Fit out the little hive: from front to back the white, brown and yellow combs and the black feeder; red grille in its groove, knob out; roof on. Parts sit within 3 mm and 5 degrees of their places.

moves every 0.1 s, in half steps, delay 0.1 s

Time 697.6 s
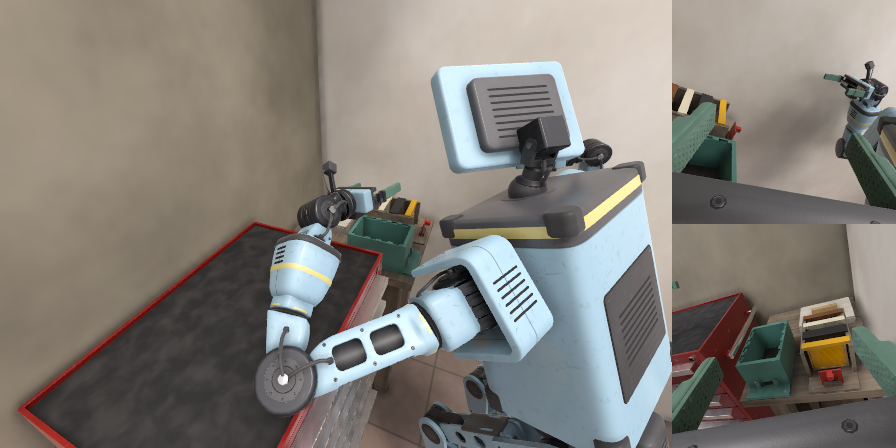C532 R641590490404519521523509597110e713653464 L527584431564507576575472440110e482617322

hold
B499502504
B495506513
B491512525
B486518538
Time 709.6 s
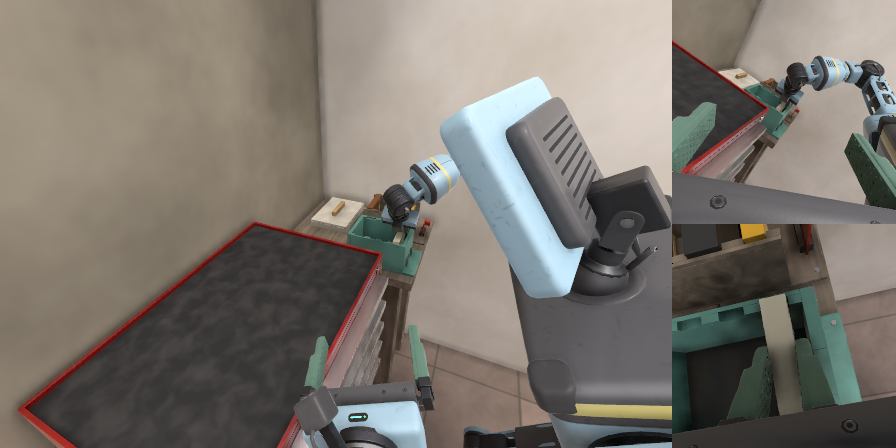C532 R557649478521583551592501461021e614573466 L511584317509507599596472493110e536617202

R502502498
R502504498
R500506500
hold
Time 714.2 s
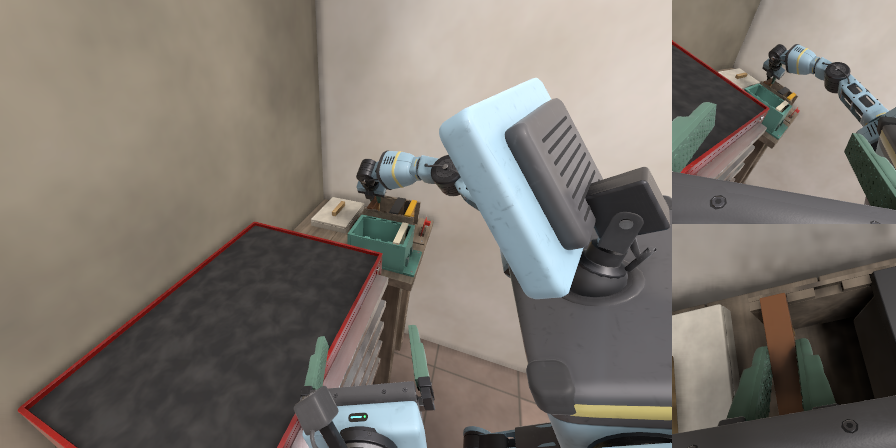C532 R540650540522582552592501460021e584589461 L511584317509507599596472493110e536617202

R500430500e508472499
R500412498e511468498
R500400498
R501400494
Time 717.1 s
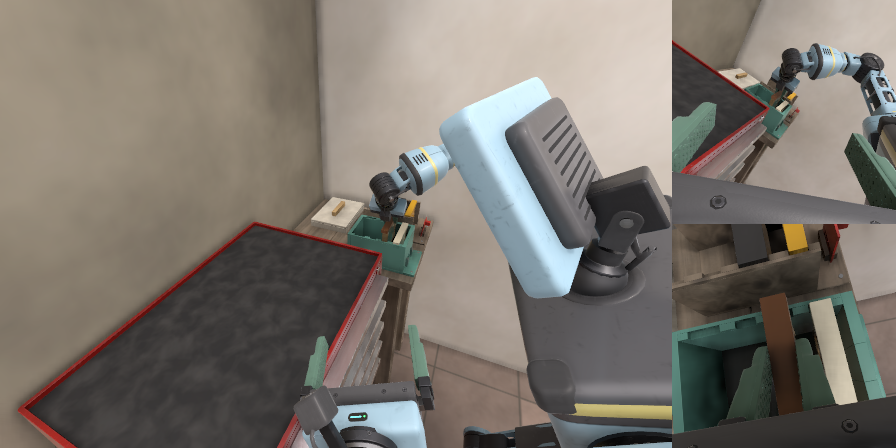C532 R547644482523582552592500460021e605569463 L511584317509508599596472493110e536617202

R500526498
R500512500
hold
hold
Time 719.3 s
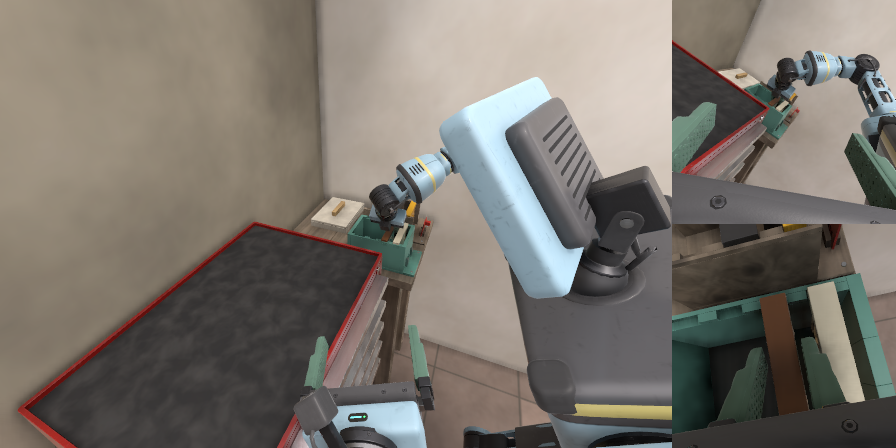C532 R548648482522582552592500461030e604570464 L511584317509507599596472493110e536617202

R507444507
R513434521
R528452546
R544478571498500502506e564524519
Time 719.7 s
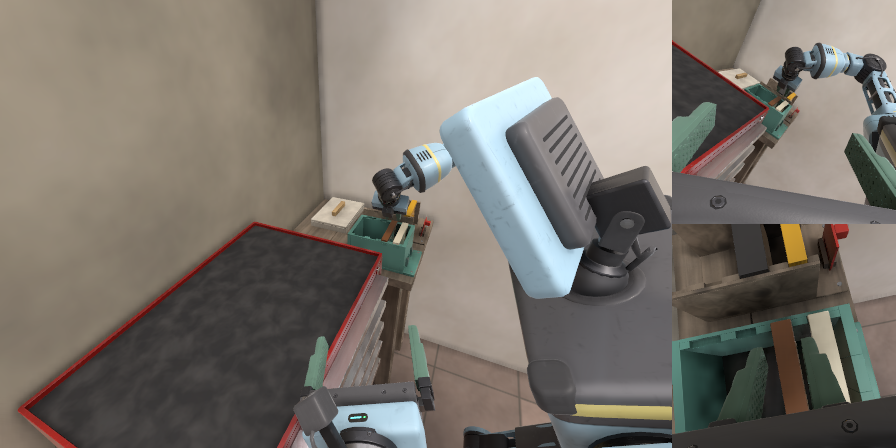C532 R551636487522582552592500461030e612568464 L511584317509507599596472493110e536617202

R550498582496500501500e567538522
R554506585e562542519
R554506585498502500500
R552506584498502502500
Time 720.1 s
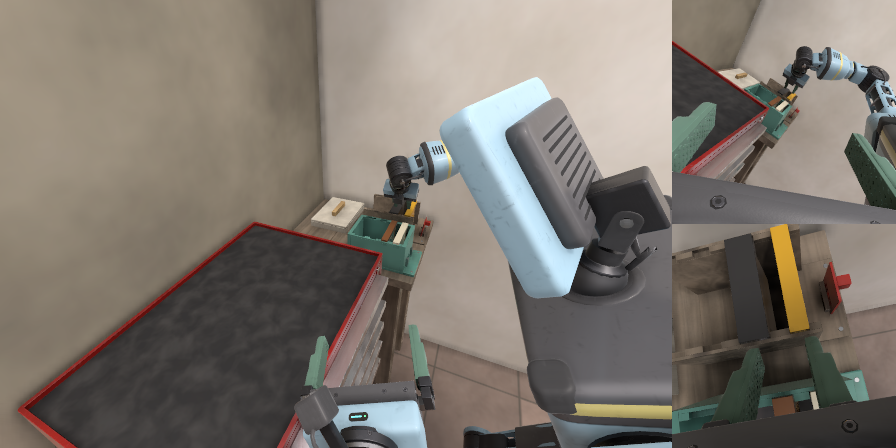C532 R563637505522584549592500460036e626577468 L511584317509507599596472493110e536617202

R550506582498500502500
R549506578498500500500
R540504562
R528504546500500500500
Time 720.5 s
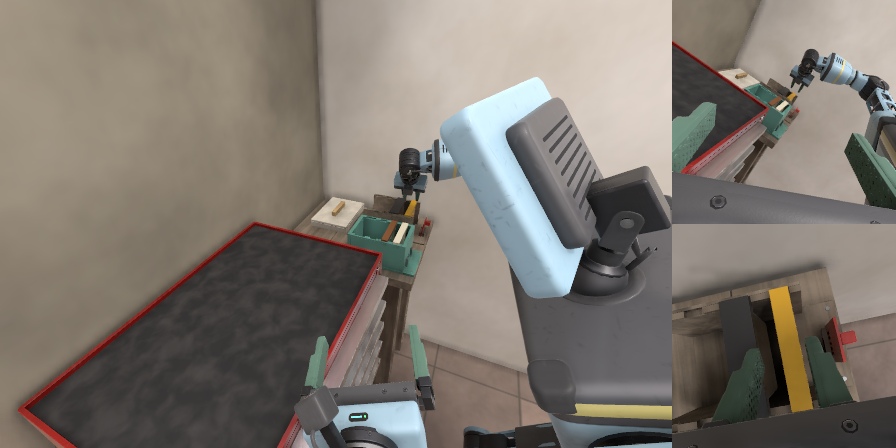C532 R573638522521585548592500460036e634584470 L511584317509507599596472493110e536617202

R514502523
hold
hold
hold
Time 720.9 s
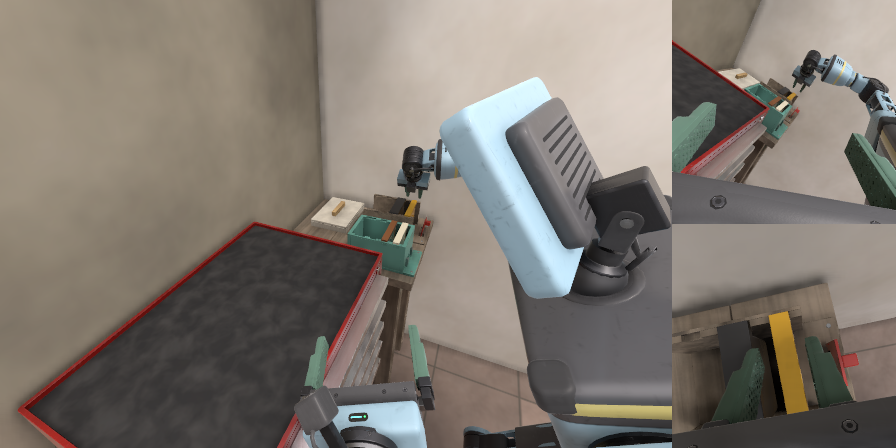C532 R575638524521585548592500460036e635585470 L511584317509507599596472493110e536617202

R498518500
R498538500
R498548502
R498548502
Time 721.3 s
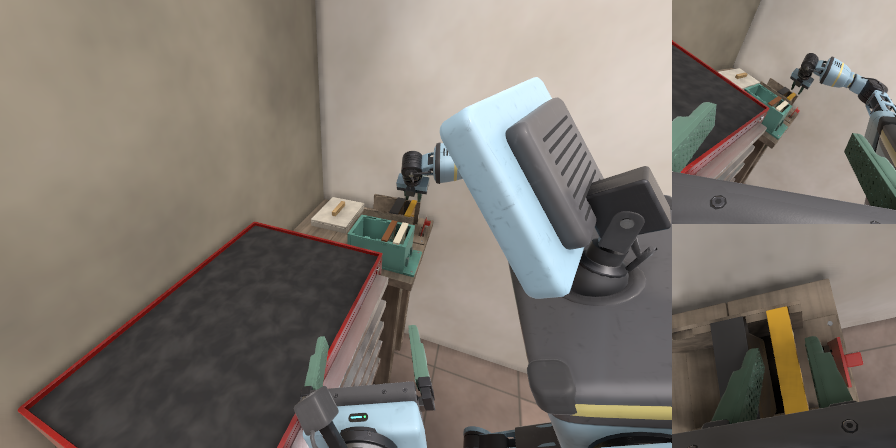C532 R575645525521585548592500460036e634586470 L511584317509507599596472493110e536617202

R498542500
R500530500502500502500
R500514500
hold
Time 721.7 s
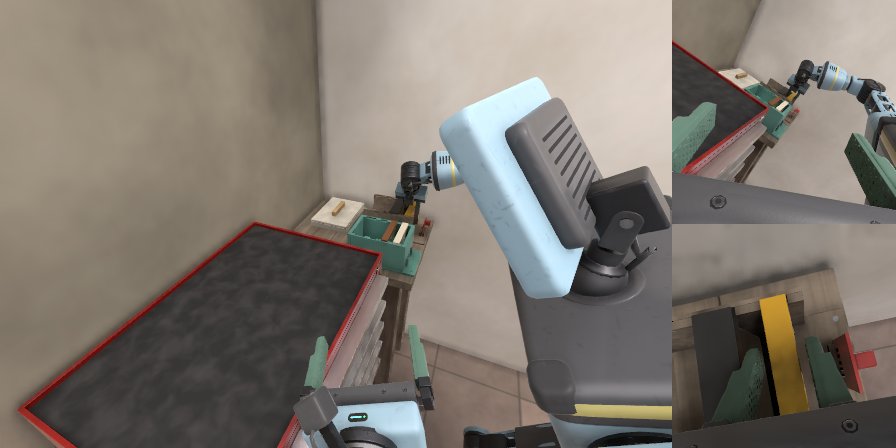C532 R575652525520585548592501460036e633587470 L511584317509507599596472493110e536617202

hold
R500500500500500500464
hold
hold
hold
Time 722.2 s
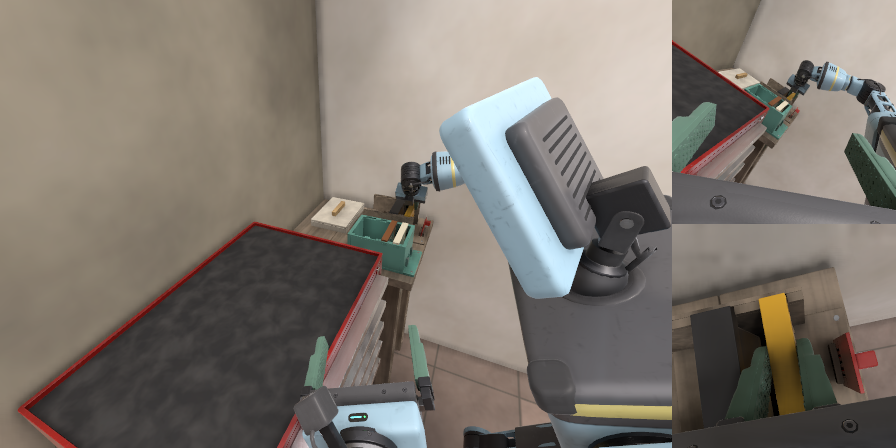C532 R574652525520585548592501460022e633587470 L511584317509507599596472493110e536617202

hold
hold
R500478500
R500452500
R498422500e509490497
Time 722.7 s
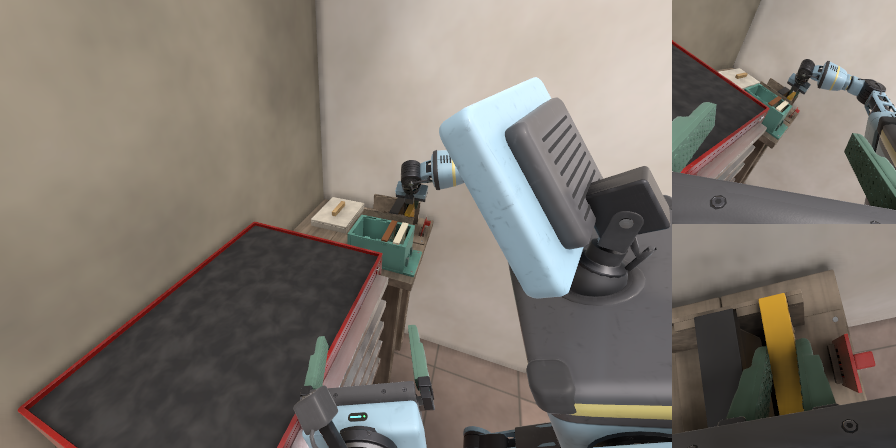C532 R575648525520585548592501460021e633587470 L511584317509507599596472493110e536617202

R498402498e505484497
R498392498
R493396493
R471424470
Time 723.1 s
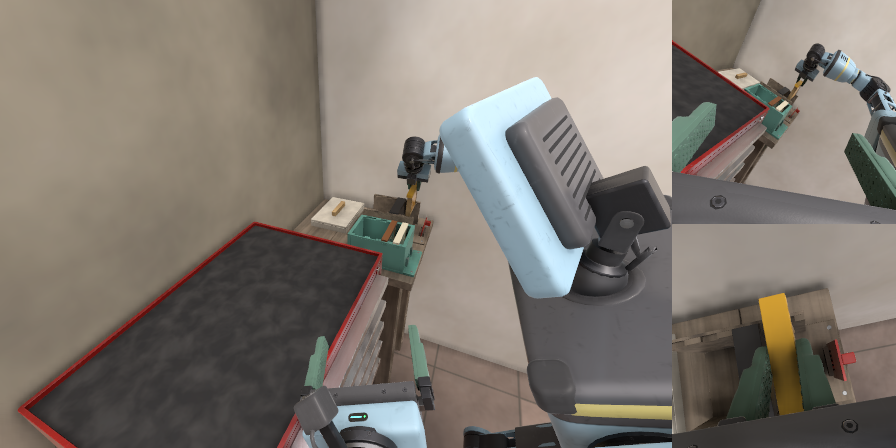C532 R574624524520585548592501460021e634581469 L511584317509507599596472493110e536617202

R447456444
R432484427
R427500420
R427506418498500500500
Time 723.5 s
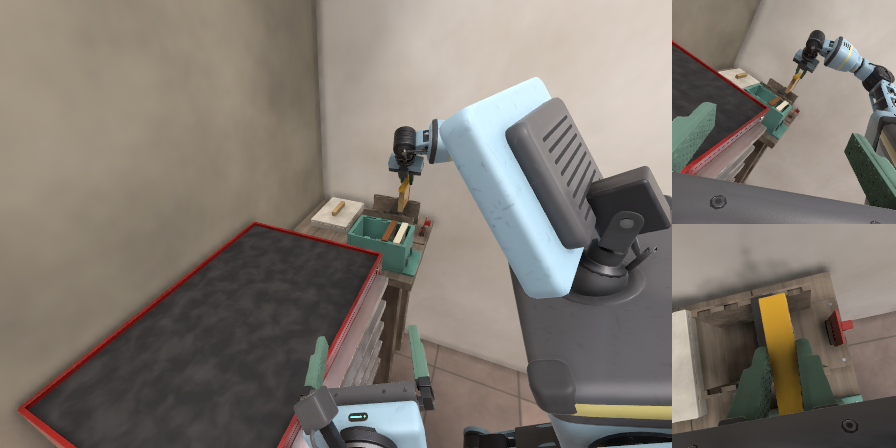C532 R560619509521585549592500460021e624570466 L511584317509507599596472493110e536617202

R425506418
R425508420
R430508425e433480478
R444504439e444488482
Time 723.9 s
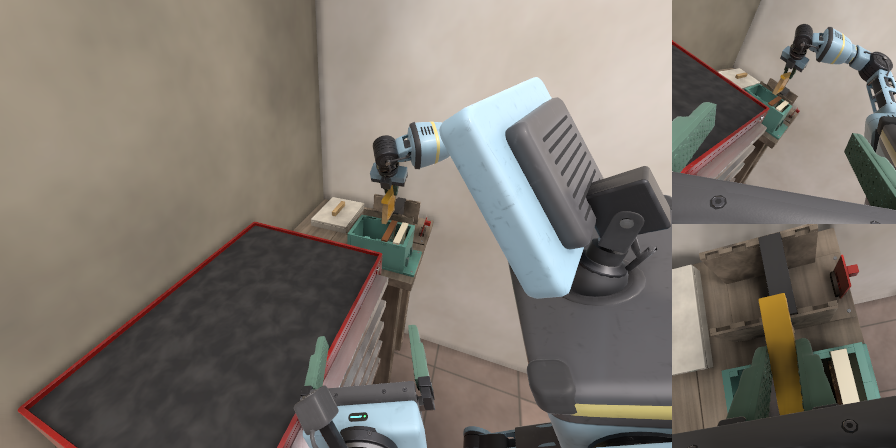C532 R544621492521585548592500460021e608563461 L511584317509507599596472493110e536617202

R461504456
R480502476
hold
hold
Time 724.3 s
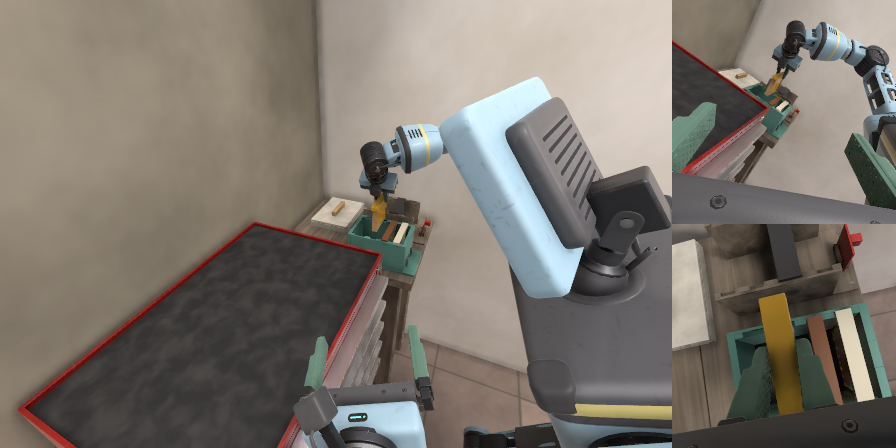C532 R538622486521585548592500460021e603561459 L511584317509507599596472493110e536617202

hold
hold
hold
R500496502
hold
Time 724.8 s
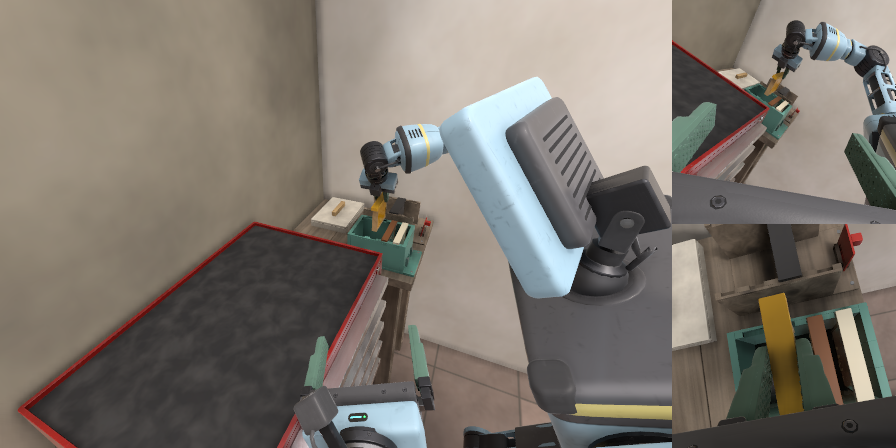C532 R538621486521585548592500460021e603561459 L511584317509507599596472493110e536617202

hold
R500500500
hold
R500504500
R500522500
R500546500500498500500
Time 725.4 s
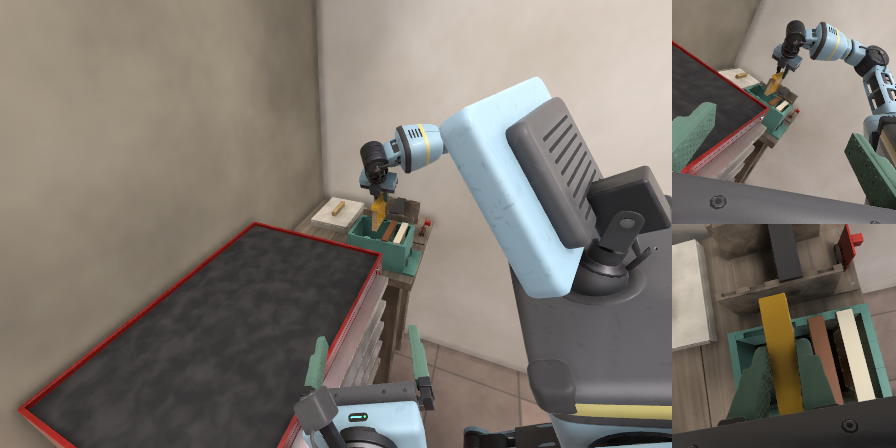C532 R538623486521585548592500460021e603562459 L511584317509507599596472493110e536617202

R500572500
R500588498
R500580498
R500566500
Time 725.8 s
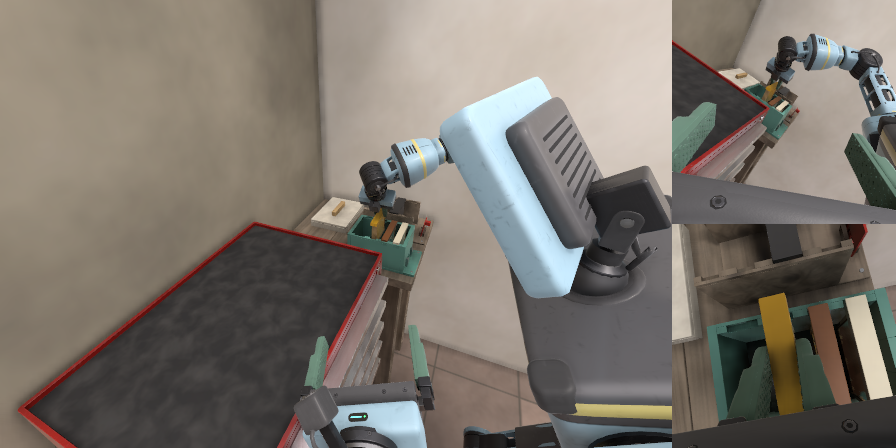C532 R538640486521585548592500461021e599567461 L511584317509507599596472493110e536617202

R500544500e491522506
R500526498
R500510498
R500502500
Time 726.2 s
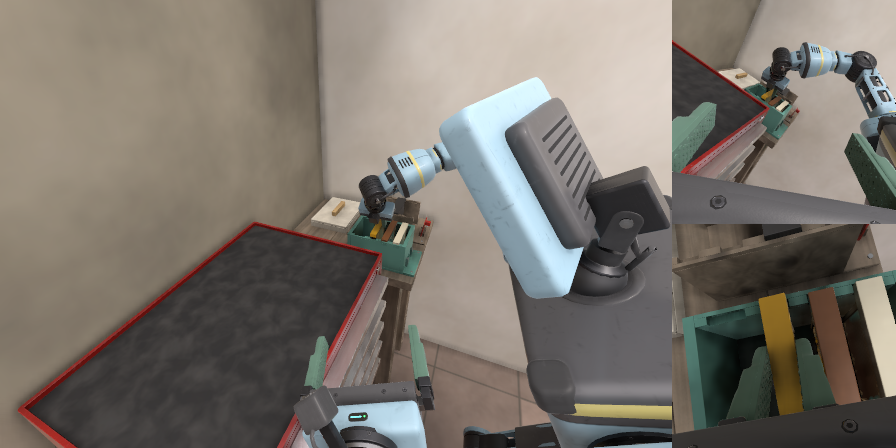C532 R538647486520585548592500461021e598570462 L511584317509507599596472493110e536617202

hold
hold
R500502498
R500504498502502500500
R500506500
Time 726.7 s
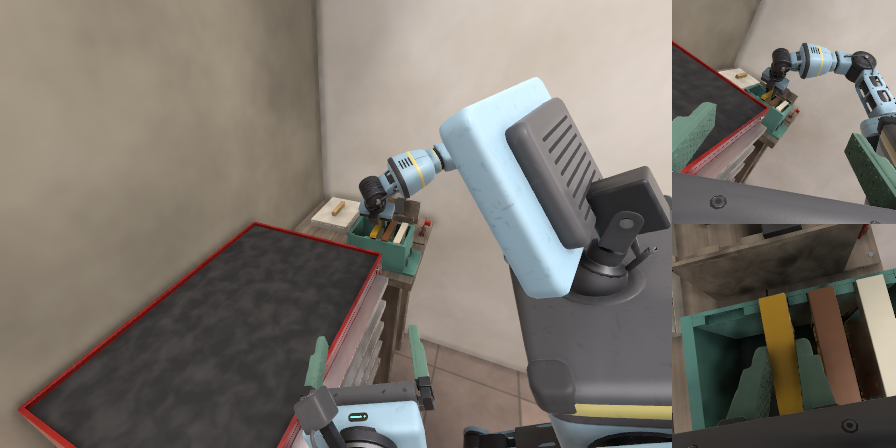C532 R538648486521585548592500460021e598571462 L511584317509507599596472493110e536617202

R502506500
R500506502
hold
R500500500
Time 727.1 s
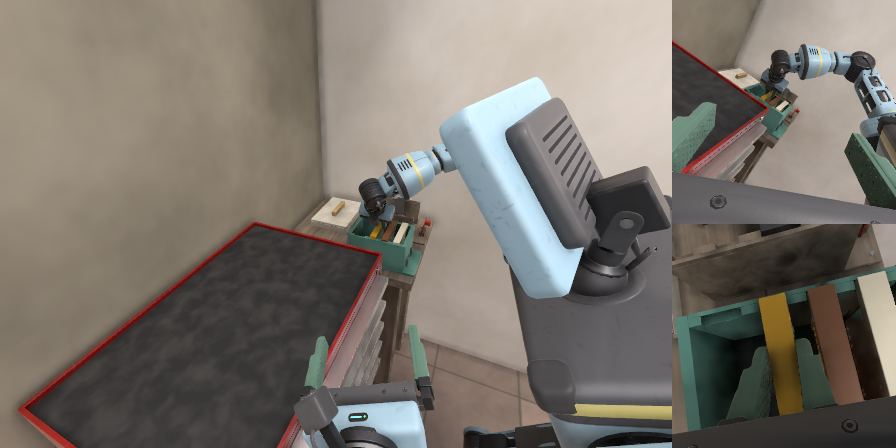C532 R538649486521585549592500460021e597571462 L511584317509507599596472493110e536617202

R502500498
R502504498
R500506500
hold
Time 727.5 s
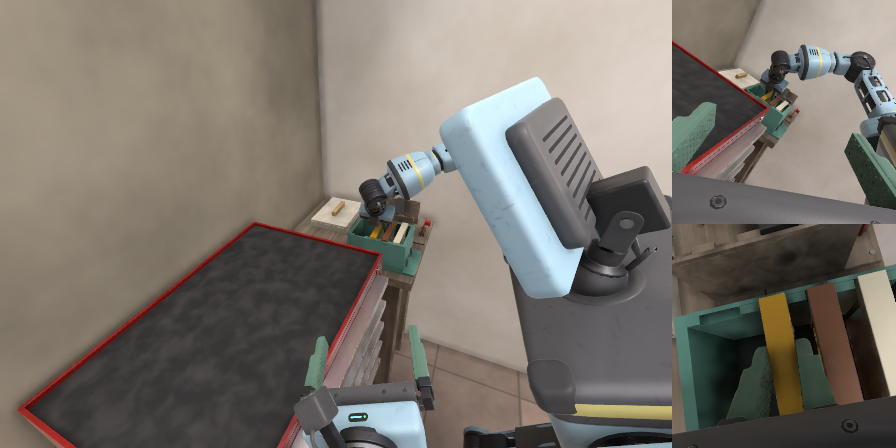C532 R539650486521585549592501460021e597571462 L511584317509507599596472493110e536617202

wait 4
R500502500
hold
hold
R500502500500500500510
R500502500500500500509
hold
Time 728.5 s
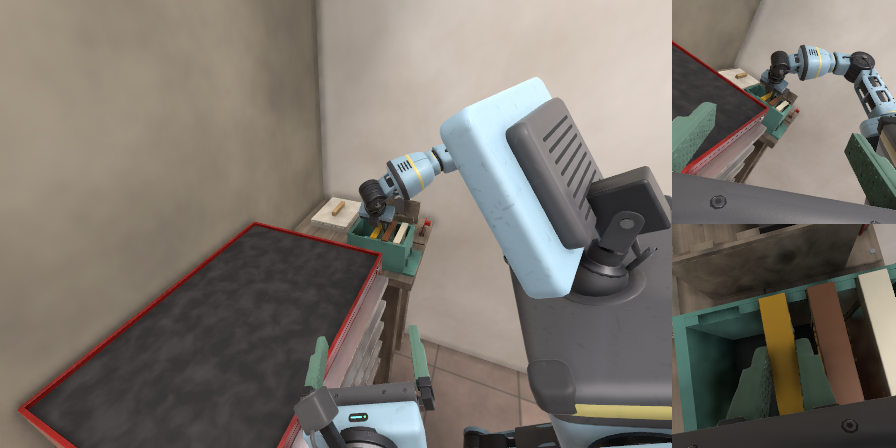C532 R539650486521585548592500460031e597572462 L511584317509507599596472493110e536617202

hold
R500490500
R500472500
R502454502
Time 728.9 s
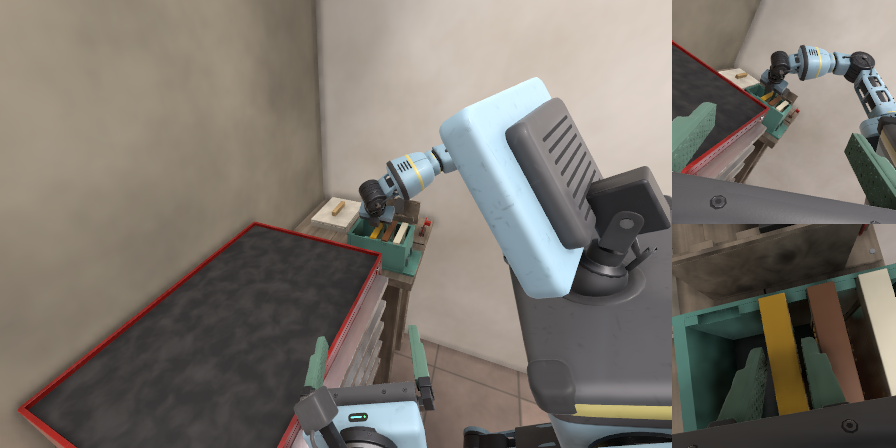C532 R539649486521585549592500460030e598570462 L511584317509507599596472493110e536617202

R506438511
R518442534
R534464561
R543486581500500498520e547520521
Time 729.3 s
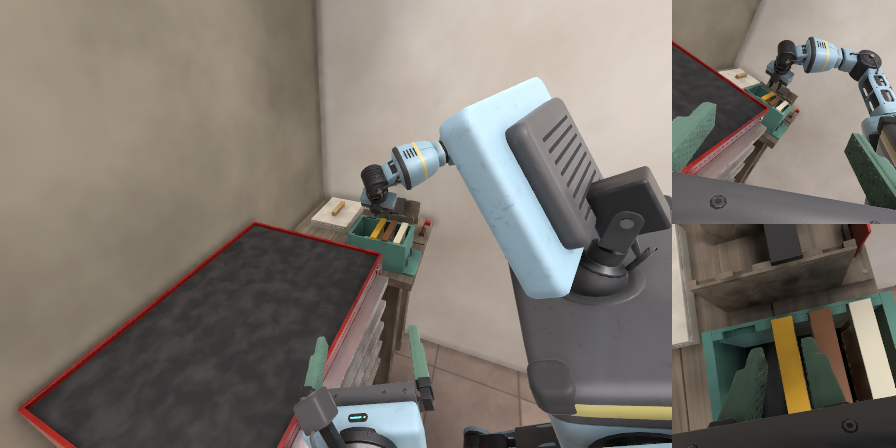C532 R541637491520585549592501460030e605568463 L511584317509507599596472493110e536617202

R545500587
R545506587
R546504585
R546504585
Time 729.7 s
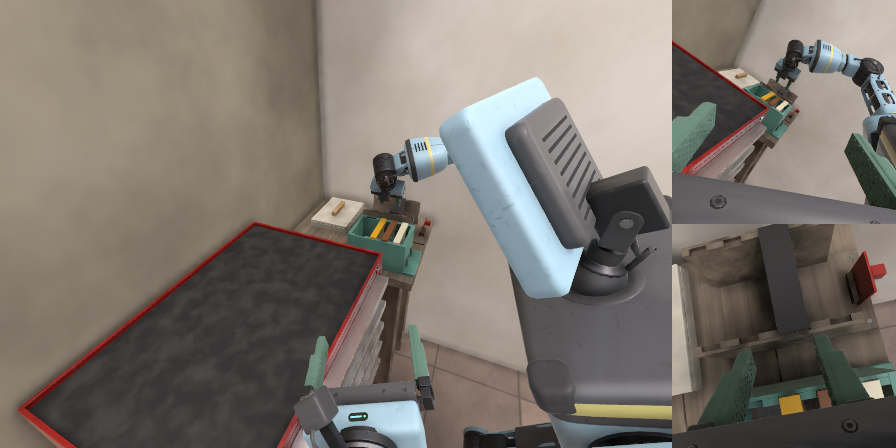C532 R552637510521585548592500460050e614573467 L511584317509507599596472493110e536617202

R546506583
R538504574
R529502556502500498500
R516502533
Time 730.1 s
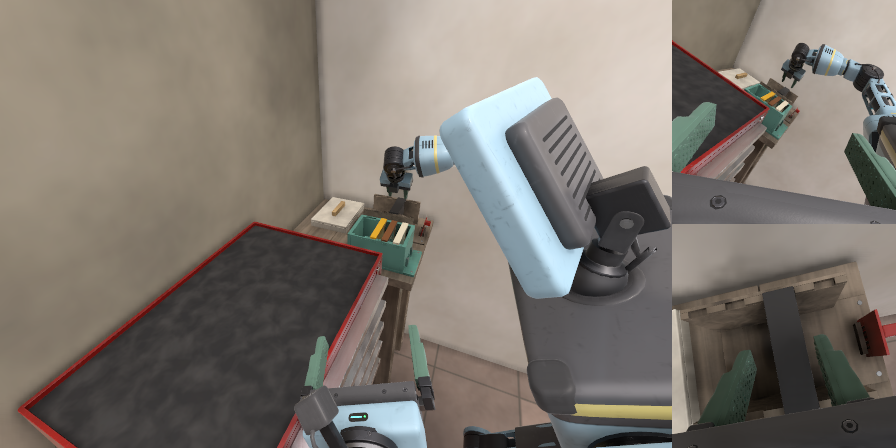C532 R561638527521585548592500460050e618577468 L511584317509507599596472493110e536617202

R506500513
R502500502
hold
hold
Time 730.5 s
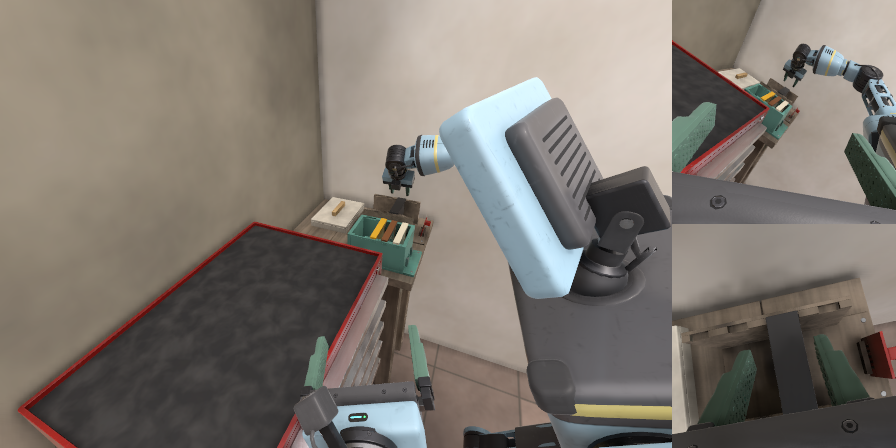C532 R562638530522584549592500460050e618577468 L511584317509507599596472493110e536617202

R500520500
R500538500502500502500
R500550498
R500548498
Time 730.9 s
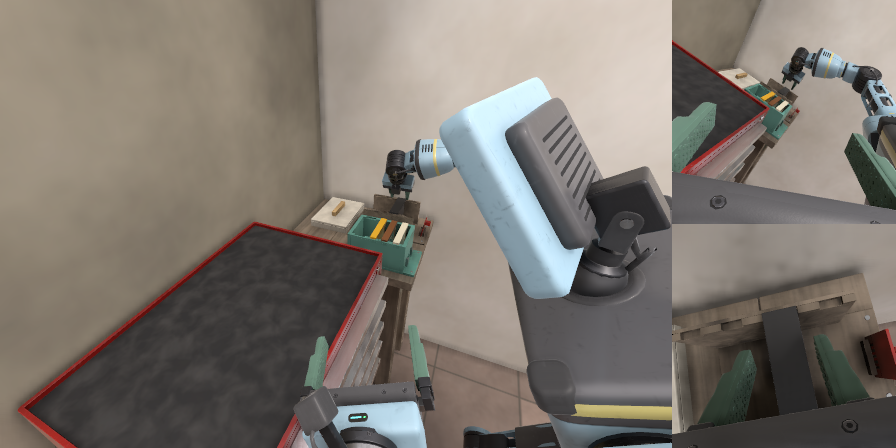C532 R562645530521584550592501460050e617579469 L511584317509507599596472493110e536617202

R500542500
R500530500
R500516500
R500504500500498500500
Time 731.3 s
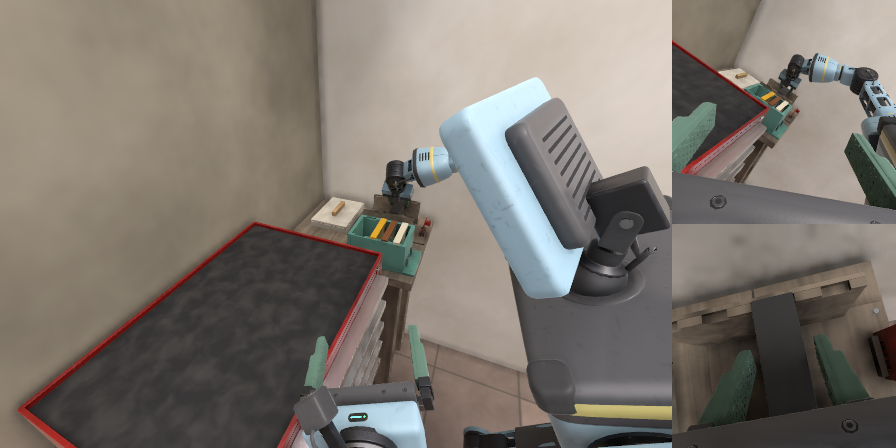C532 R563652530521584550592501460050e616581469 L511584317509507599596472493110e536617202

hold
R500500500500500500460
R500500500500500500460e502506502
R498500500500500500460
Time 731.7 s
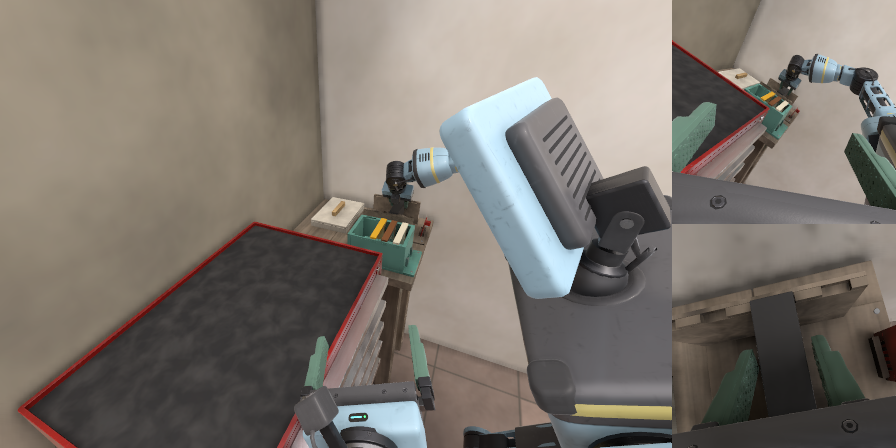C532 R562652530521584550592501461036e616581469 L511584317509507599596472493110e536617202

R500500500500500500464
hold
hold
R500478500
R500452500
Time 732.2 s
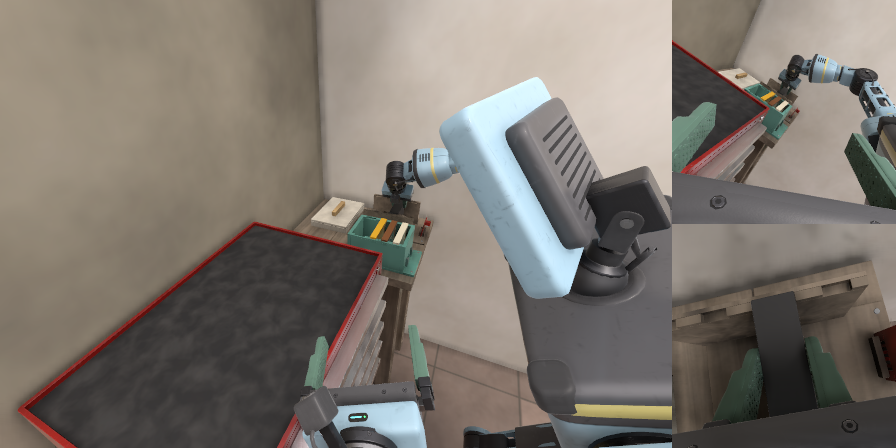C532 R563650530521584550592501461036e617581469 L511584317509507599596472493110e536617202

R498422498
R498400498
R498388498
R495396493e502470490
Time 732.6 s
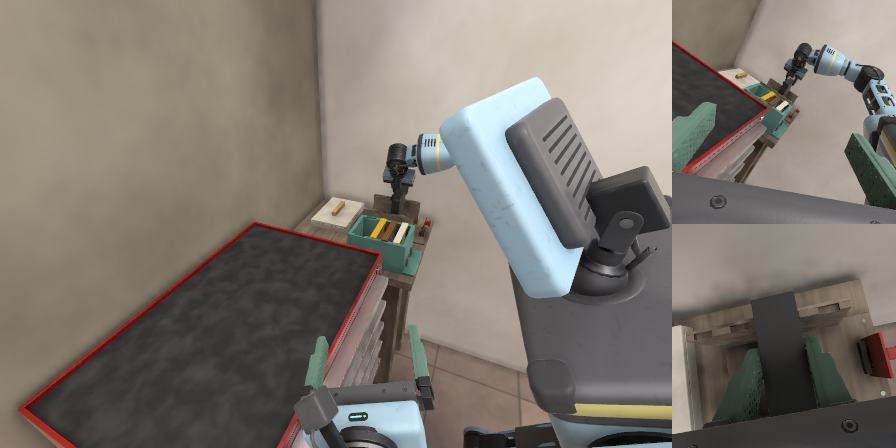C532 R562630530520584550592501461036e619574467 L511584317509507599596472493110e536617202

R473424469
R447454442
R432480427
R427498420
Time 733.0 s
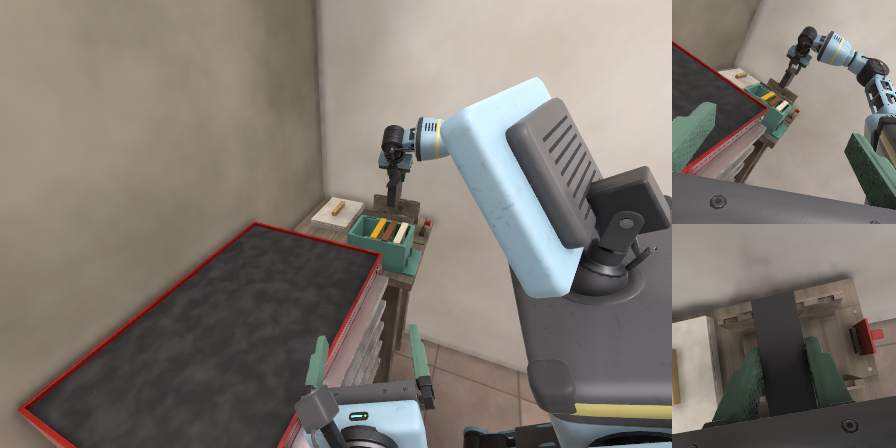C532 R555619521520584550592501461036e616569465 L511584317509507599596472493110e536617202

R429508418
R429508418
R429506418
R431504421e437492475
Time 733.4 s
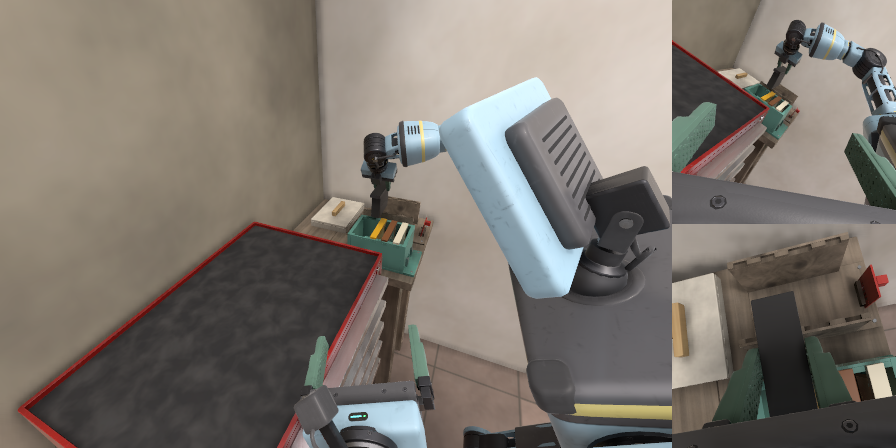C532 R537621501521584550592500461036e600563459 L511584317509508599596472493110e536617202

R444504435498502500500
R461504455
R480500478
hold
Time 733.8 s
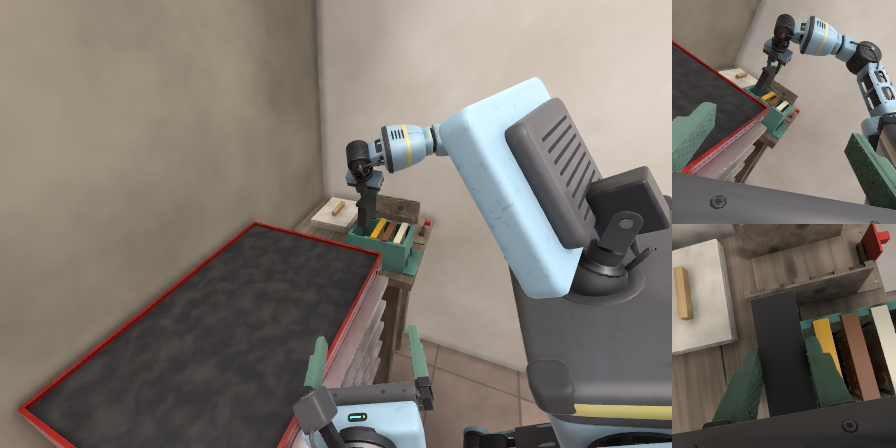C532 R527622491522584549592500460036e591563455 L511584317509507599596472493110e536617202

R500498500
hold
R500502500
R500522500502498500500
R502546498
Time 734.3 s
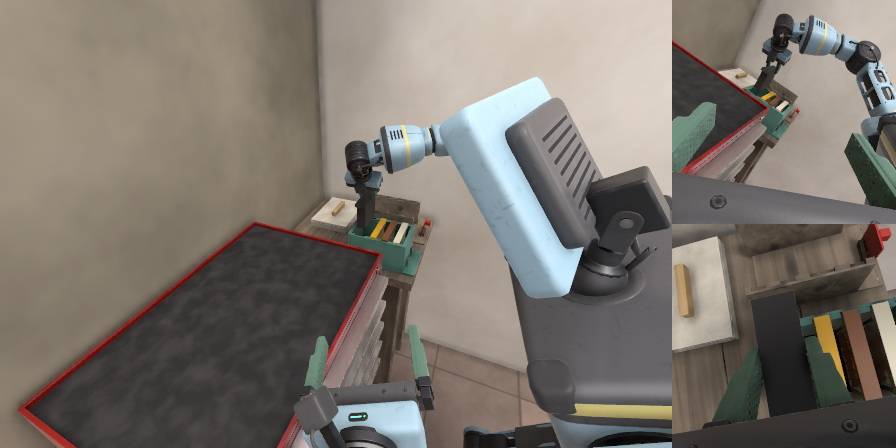C532 R527623491521584549592500460036e591563455 L511584317509507599596472493110e536617202

R502570498
R500584500
R500580500
R500562500e490530508
